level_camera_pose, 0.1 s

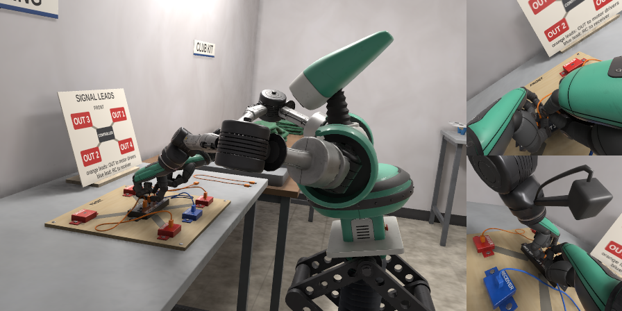R -135 369 1288, -14 91 -39, -93 -25 -25, 0, tips 26 82 91, 21 107 124, 7 44 75, -10 40 66, -21 39 59. L -200 386 1258, -1 99 14, 97 4 -25, 0, tips 18 -38 106, 19 -57 108, 7 -45 62, -10 -43 56, -22 -42 50. Base. Camera 419, 1 19 98, 100 -8 0
R466592572486591461407475475000t500500500i500500500m500500500r500500500l500500500 L450597565499599514597504475000t500500500i500500500m500500500r500500500l500500500 B500500500

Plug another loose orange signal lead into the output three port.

R465593571486591461406475475000t501502496i500499500m500500499l500499500 L450597565500599514597504475000t503477484i505522484l501501501
